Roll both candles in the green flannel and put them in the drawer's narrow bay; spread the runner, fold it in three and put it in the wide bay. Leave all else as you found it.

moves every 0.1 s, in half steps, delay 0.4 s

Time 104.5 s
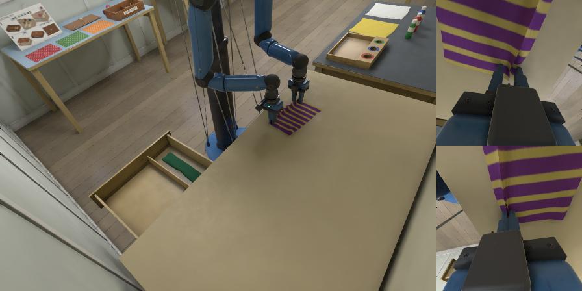C547 R540723487505600496574494433004e460662511 L578723522504600496425506566026e539663596

R503500497 L504500498500500500491
R507482495502500504500 L505482496503500503500
R509462492504500505500 L508462492504500505500
R510452489507500506500 L509454492505500507495
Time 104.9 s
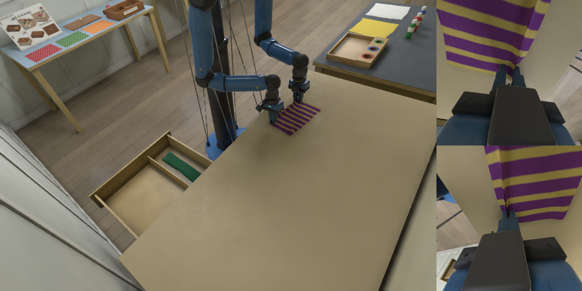C547 R540723486505600496574494433004e461663511 L579723522504600495425506566017e540663596

R509458492505500507500 L507458495505500507500
R507474495 L505472496503500503500
R502492499
hold
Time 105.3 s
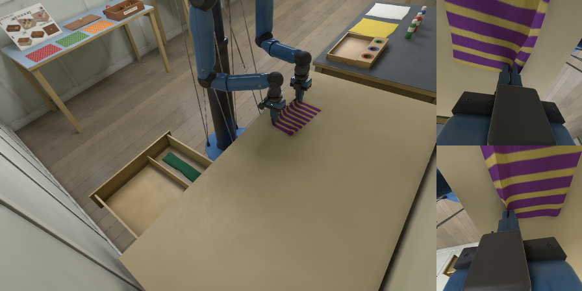C547 R542718485502600499574497433003e463663510 L580718521502600497425503566002e541663593

hold
hold
hold
R498518501499500498500 L498516501497500499500
